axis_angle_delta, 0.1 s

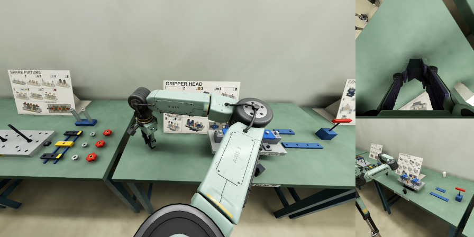R 611 147 60, 0 0 -100, 69 72 0, 27. Base. Head 1 41. Camera 241 2 536, 76 2 -65, 2 -100 0

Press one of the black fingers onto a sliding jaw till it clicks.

position: 0.0 0.0 0.9; gripper: 0.0
base: 0.0 0.0 0.0
